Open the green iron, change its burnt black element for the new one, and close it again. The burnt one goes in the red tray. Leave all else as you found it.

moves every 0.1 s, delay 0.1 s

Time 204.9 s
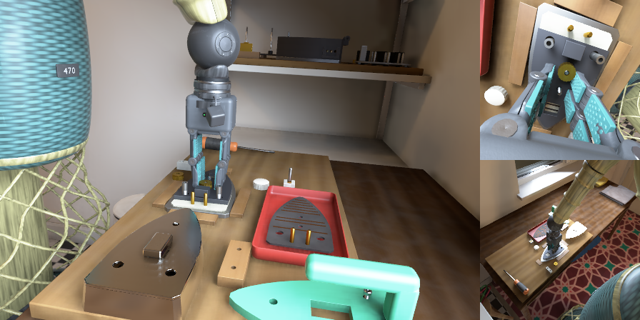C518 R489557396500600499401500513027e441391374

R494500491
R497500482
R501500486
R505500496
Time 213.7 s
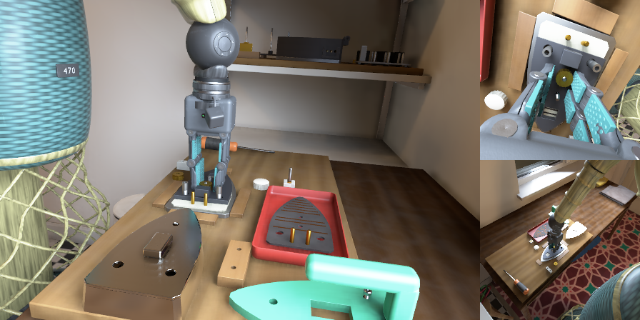C518 R488557394500600499401500513027e441391372

R496500505e499498503
R494500491e496498493
R496499482e495499486
R501500486e498501487
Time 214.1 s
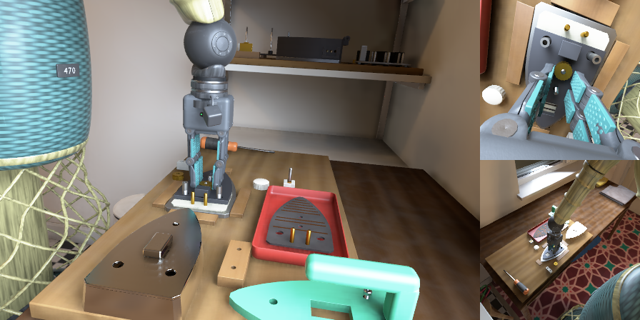C518 R487557394501600499401501513027e441390374

R505500496
R506500510
R504500519
R500500516
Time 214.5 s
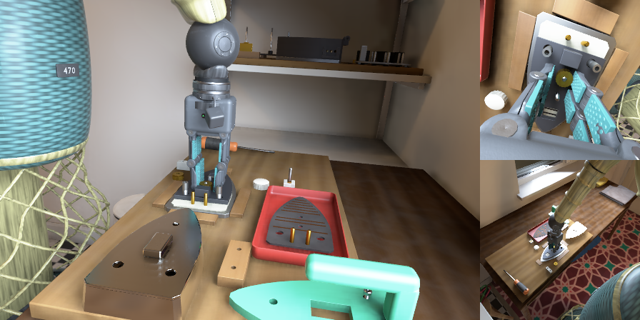C518 R488557394500600499401500513027e441391372

R495499505
R494499491
R496500482
R500501485
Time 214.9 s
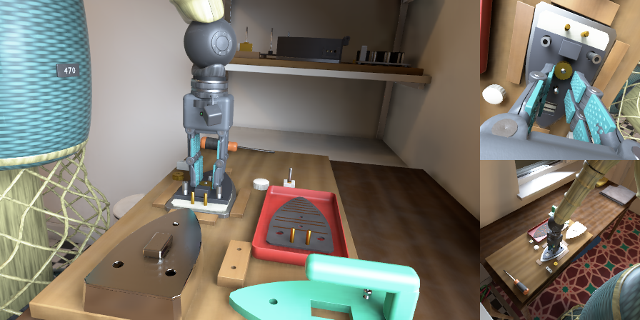C518 R487556394501600499401501513027e441390375

R505500495e501503492
R506500510e504502503
R504500517e504501511
R500499509500495499500e501500504
